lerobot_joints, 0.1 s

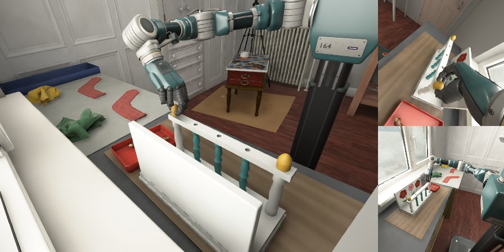R joints 82 49 -75 62 116 -84 -73, 611 -261 208, 0 -1 -100, 8 100 -1, 20, tips 15 30 123, 24 65 125, 6 65 124, -10 40 62, -21 40 55. Torso joints 710. Base. Camera 952 134 484, -59 -59 -55, -68 73 -5
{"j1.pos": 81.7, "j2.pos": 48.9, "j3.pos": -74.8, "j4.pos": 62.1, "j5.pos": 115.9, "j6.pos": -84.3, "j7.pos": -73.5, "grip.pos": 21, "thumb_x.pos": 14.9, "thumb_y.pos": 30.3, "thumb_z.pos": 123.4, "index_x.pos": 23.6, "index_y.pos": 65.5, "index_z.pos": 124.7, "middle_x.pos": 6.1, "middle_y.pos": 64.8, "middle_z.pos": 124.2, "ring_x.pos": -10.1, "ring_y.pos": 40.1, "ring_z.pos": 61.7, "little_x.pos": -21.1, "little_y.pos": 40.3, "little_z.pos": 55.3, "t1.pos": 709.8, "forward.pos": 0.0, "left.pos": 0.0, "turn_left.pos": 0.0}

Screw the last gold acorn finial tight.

{"j1.pos": 81.6, "j2.pos": 57.7, "j3.pos": -77.6, "j4.pos": 78.1, "j5.pos": 108.5, "j6.pos": -65.9, "j7.pos": -43.7, "grip.pos": 5, "thumb_x.pos": 16.9, "thumb_y.pos": 46.3, "thumb_z.pos": 118.3, "index_x.pos": 22.4, "index_y.pos": 56.3, "index_z.pos": 122.7, "middle_x.pos": 6.0, "middle_y.pos": 56.7, "middle_z.pos": 122.1, "ring_x.pos": -10.1, "ring_y.pos": 40.1, "ring_z.pos": 58.6, "little_x.pos": -21.1, "little_y.pos": 40.3, "little_z.pos": 53.3, "t1.pos": 710.8, "forward.pos": 0.0, "left.pos": 0.0, "turn_left.pos": 0.0}
